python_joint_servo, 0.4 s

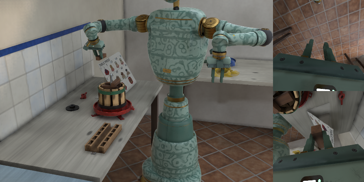R joints 72 77 -68 110 -153 159 -46, 303 -429 344, -42 -8 -91, 19 -98 0, 25. L joints 60 83 -57 122 125 -114 104, 342 393 327, -1 0 -100, -48 88 0, 32. Torso joints 451. Base. Camera 1781 846 821, -78 -52 -35, -55 84 -2
right.servo_j([1.258, 1.348, -1.183, 1.926, -2.675, 2.772, -0.796])
right.gripper.move(0.025)
left.servo_j([1.053, 1.450, -0.989, 2.135, 2.188, -1.987, 1.815])
left.gripper.move(0.032)
torso.move(0.451)
base.move(0.000, 0.000, 0.000)

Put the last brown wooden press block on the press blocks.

right.servo_j([1.526, 0.995, -1.474, 1.728, -2.500, 2.632, -0.574])
right.gripper.move(0.015)
left.servo_j([1.055, 1.452, -0.988, 2.136, 2.191, -1.988, 1.816])
torso.move(0.450)
